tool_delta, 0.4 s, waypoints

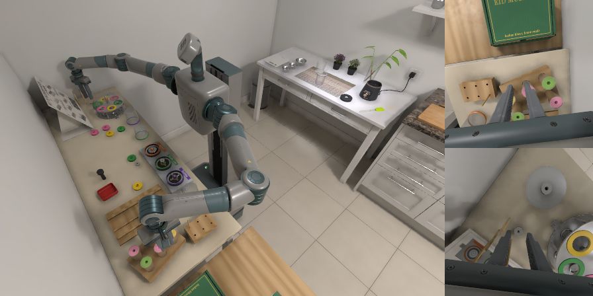R -990 989 1463, 0 100 0, 95 0 -32, 36. L -204 871 334, 0 100 0, -78 0 -63, 27. Base. Camera 1048, 0 72 69, 100 0 0

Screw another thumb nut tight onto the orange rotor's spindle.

R499499544500500500500 L500500500 B500500500
